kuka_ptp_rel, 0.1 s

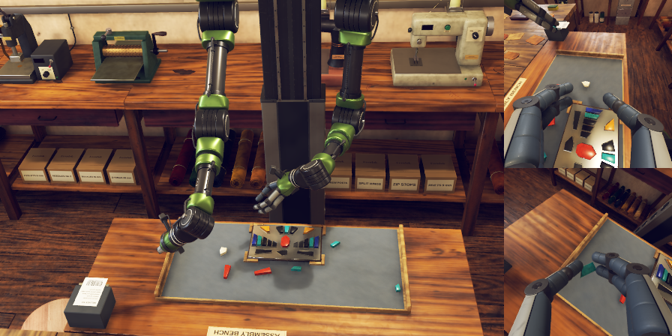R joints 1 46 33 -46 -87 -141, 607 -349 1047, -63 -27 -73, -58 78 21, 15, tips 0 -16 145, 12 14 146, -12 19 146. L joints -18 2 96 58 -109 16, 433 -89 1064, 18 -79 -59, -98 -12 -15, 44, tips 0 31 146, 12 -30 147, -12 -30 147. Torso joints 827. Base. Camera 1913 122 2356, -78 -12 -61, -10 99 -7

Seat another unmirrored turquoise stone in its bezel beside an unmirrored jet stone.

R: PTP_REL {A1 0.55, A2 0.32, A3 -0.92, A4 4.10, A5 -4.51, A6 7.34}
R: GRIP(0.3)
L: PTP_REL {A1 0.86, A2 -3.21, A3 2.99, A4 -1.01, A5 4.21, A6 3.63}
L: GRIP(40.9)
L: SET_index({index_x 0.0, index_y 0.8, index_z 1.0})
L: SET_middle({middle_x 0.0, middle_y 0.9, middle_z 1.0})
